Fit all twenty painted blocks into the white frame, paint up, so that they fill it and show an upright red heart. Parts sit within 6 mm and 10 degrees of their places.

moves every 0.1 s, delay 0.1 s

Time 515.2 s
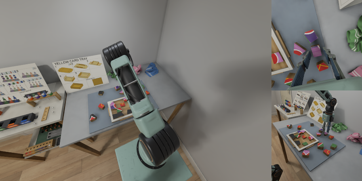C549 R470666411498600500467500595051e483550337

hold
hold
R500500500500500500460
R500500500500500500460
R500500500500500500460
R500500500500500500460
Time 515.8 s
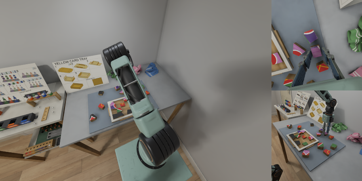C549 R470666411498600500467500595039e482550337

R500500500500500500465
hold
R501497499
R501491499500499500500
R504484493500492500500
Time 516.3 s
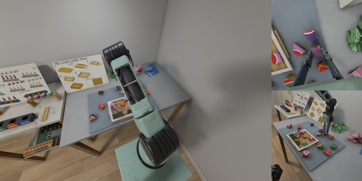C549 R470665411498600500467499594034e483550337

R509480484500481500500
R514481475500469500500
R518488468499460499500
R519494463499455499500
R519498462499454500500
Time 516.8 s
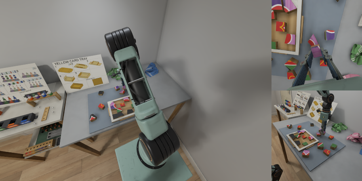C549 R477657398499600501424499565034e489536330

R520500462499454500500
R521501462499453499500
R519502464499456499500
R516503469499462500500
R511504478498473500500
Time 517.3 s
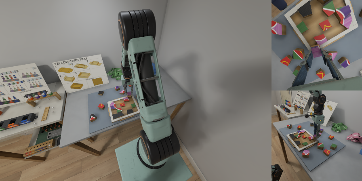C549 R487658378499600501401499485034e502523323

R506505488499484500500
R503505494499493500500
R501504498
hold
R500501501
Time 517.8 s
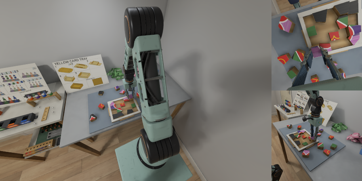C549 R489660373499600499407498464034e506521322

R500501500
hold
hold
hold
R500500499501500499500
R500502499
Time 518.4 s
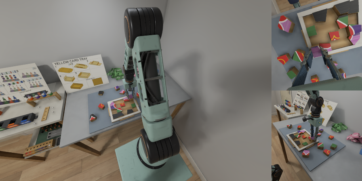C549 R489660373499600500406499465034e506522322

R500504499
R500505500500499500500
R499504500
R498503499
R499505500
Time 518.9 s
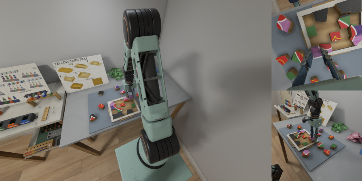C549 R489662373499600500407500464034e505522323

R500506501
R501505502
R500503501
hold
hold
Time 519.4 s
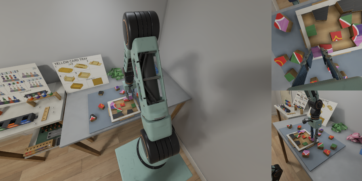C549 R489664373499600500407499464034e505524324

R500501500500500500510
R500501500500500500509
hold
hold
R500499500
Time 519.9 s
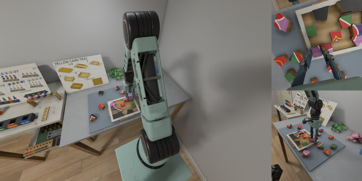C549 R489664373499600500407499464043e505524324

R500495500
R500491503500502500500
R500489508500506500500
R499491520500514500520
R498496535500524500500
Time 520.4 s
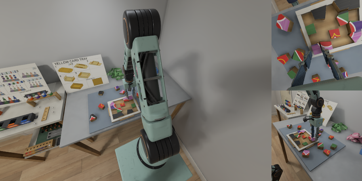C549 R489660376499600500404499470043e505523323

R499500546500530500500
R499500550500533500500
R498500551500534500500
R498501551501534500500
R499502549501532500500
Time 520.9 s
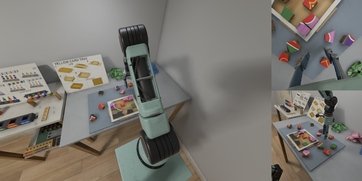C549 R488660402499600499404499529063e500534333

R498503542501527500500
R498504531501521500500
R499505517501512500500
R500504508501505500500
R500503503
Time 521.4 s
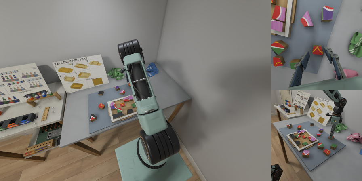C549 R488662418499600499423500564063e496549343

R500502501501500501500
R500501500
hold
hold
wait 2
R500506500
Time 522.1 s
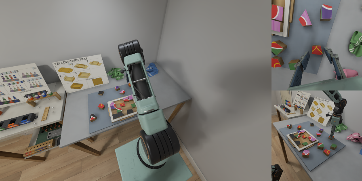C549 R488662419498600499423499564063e496550343

R501511500500500499500
R501510500
R500505500
R500502500
hold
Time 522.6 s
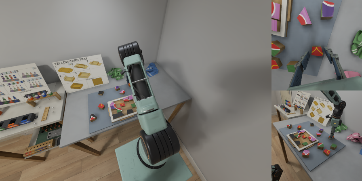C549 R488666419499600499423500564063e496552344

hold
hold
R500500500500500500460
R500500500500500500460
R500500500500500500460
R500500500500500500460
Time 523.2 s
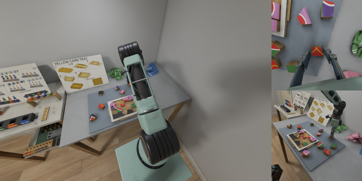C549 R488666419499600499423500564051e496552344

R500500500500500500460
R500500500500500500490
R499497496500498500490
R498491491500495500490
R497484479500488500500
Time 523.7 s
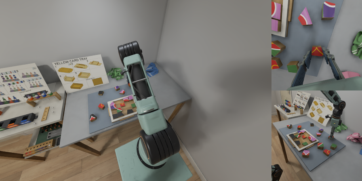C549 R488666417499600499422500562045e496551344

R495480464500480500500
R493481453500475500500
R492486447499472500500
R491493445499471500500
R491498445499471500500
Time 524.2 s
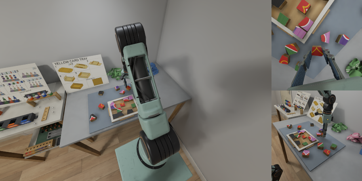C549 R484657395499600501403499524045e497532331

R491500446499471500500
R491500447498471499500
R491500446499471499500
R491500445499471500500
R492502449499473500500
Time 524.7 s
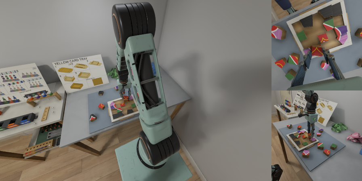C549 R479657365499600501405500469045e500519317

R493504457499477500500
R494505468499483500500
R497505482499490500500
R499504492499496500500
R499504498
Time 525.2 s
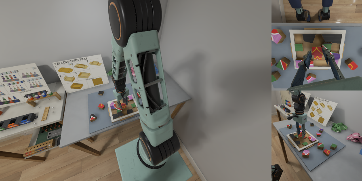C549 R477659348499600500420500440045e501515309

hold
R500501500
hold
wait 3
R500504500
R500507500
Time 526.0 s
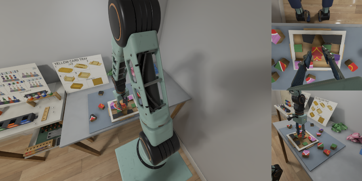C549 R476660348499600500420499440045e500515310

R499509500
R498509500
R498507501
R499504501
hold
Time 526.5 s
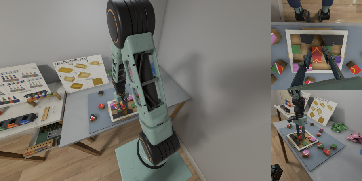C549 R476664347499600500420499440045e498517313

hold
R500501500500500499510
hold
hold
hold
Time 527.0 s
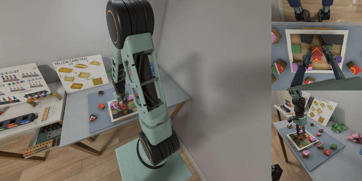C549 R476664348500600500420499440055e498518313

R500499500
R500495500
R501491500
R502489501500501500500
R508491506500506500506
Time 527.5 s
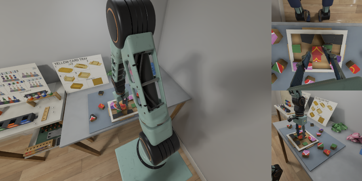C549 R476662348500600500420500440055e499516312

R518496515500513500500
R530499524500522501500
R538500530500528501500
R544500534500532500500
R544500534500532499500
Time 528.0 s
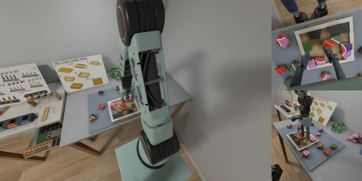C549 R488660357499600500405499468061e505516314

R544500534500532499500
R544500534500532500500
R545501535501533500500
R544501534501532499500
R542501532500530499500
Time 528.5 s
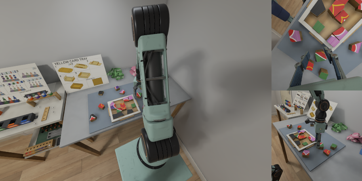C549 R512660376498600499404499528061e511521323

R536503528500526500500
R526505520501519500500
R514505511501510499500
R506504505501505499500
R501503502
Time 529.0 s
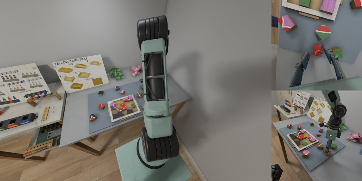C549 R529662389498600499424499566061e515529332

hold
hold
hold
hold
hold
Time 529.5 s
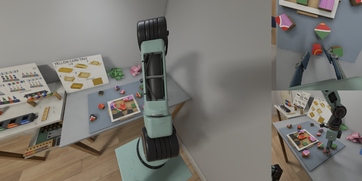C549 R529663389499600500425499566061e515529332

hold
R501506500500499500500
R501511500
R501510500
R500506500
hold
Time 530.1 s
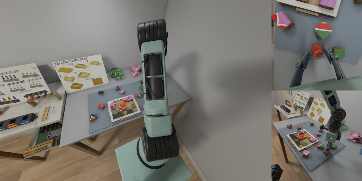C549 R529666389499600500425499566061e515531333

R500501500
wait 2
R500500500499500500460
R500500500499500500460
R500500500500500500460
R500500500501500500460
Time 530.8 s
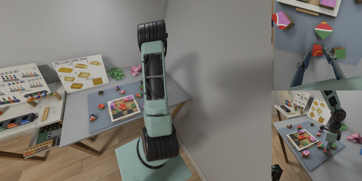C549 R529667389499600499425500566049e515531334

R500500500500500500490
R500500500500500500490
R500497500500500500490
R500491500
R498485499500497500500
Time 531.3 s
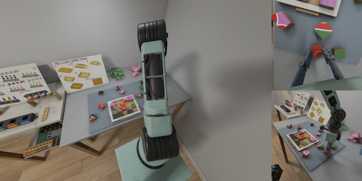C549 R529666389499600500425499566044e515531334

R495480498500492500500
R489481494500482500500
R481487488499469500500
R475494485499460500500
R473498483500456501500
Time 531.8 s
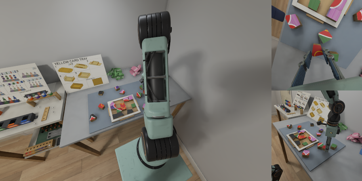C549 R525658386499600500409499542044e515525327

R472499483500454501500
R472499483500454501500
R472500483500455500500
R473500483500455500500
R472500483500454501500
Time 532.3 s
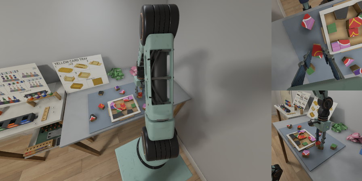C549 R510657377499600500409499459044e516520322

R471500483499453501500
R472500483500454500500
R472500482500454500500
R471499482500454501500
R472500483500453501500
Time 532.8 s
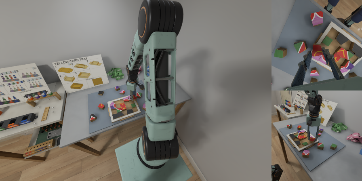C549 R494657368499600500473500404044e516518319

R474501484500457501500
R477502486500464500500
R483502490500473500500
R491502494499485501500
R497501497499493501500
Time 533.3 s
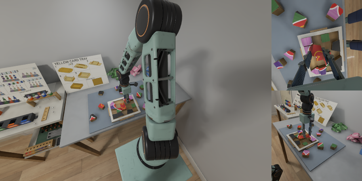C549 R482657360499600500545501411044e515518319

R499501500
hold
hold
R500500500501500500500
hold
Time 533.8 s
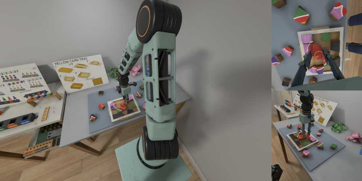C549 R481658360499600500550500414044e516519320

hold
hold
R501501500500499499500
R501502500
R500504500
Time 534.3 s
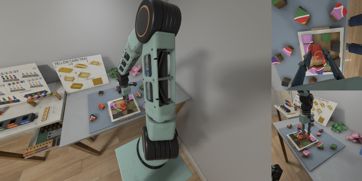C549 R481658360499600500551501414044e515519320

R500505500500500499500
R500506500
R501507499
R500509500
R499511501
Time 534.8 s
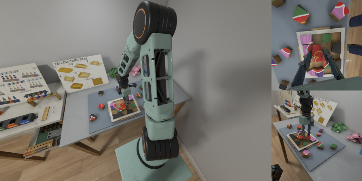C549 R481661359500600500551500414044e514520322

R498508501
R499504501
hold
hold
R500501500500500500510
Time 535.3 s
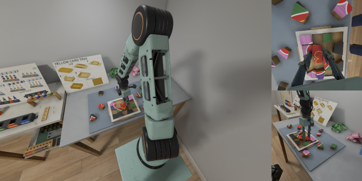C549 R480664360500600501551500414044e513522324

R500501500500500500509
hold
hold
R500499500
R500495500
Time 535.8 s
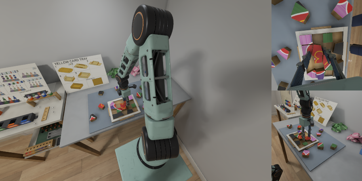C549 R480664360500600501551501414053e513522324

R500491501
R500489501
R497491508500504500511
R494496519500511500500
R490500530500517500500
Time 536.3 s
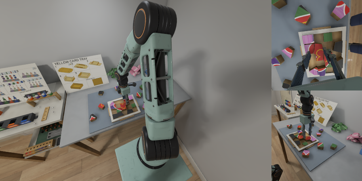C549 R479660362500600501547501412056e514520322

R487501539500521500500
R486500543500523500500
R486500544500525500500
R487502541500523500500
R489504535501519501500
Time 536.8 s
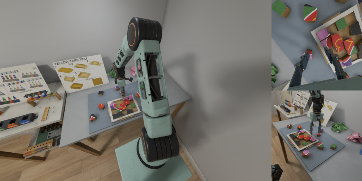C549 R473660384500600499507499400064e508529331

R492504526502514501500
R496504515501508500500
R497504507501503500500
R499503502501501500500
R500501500
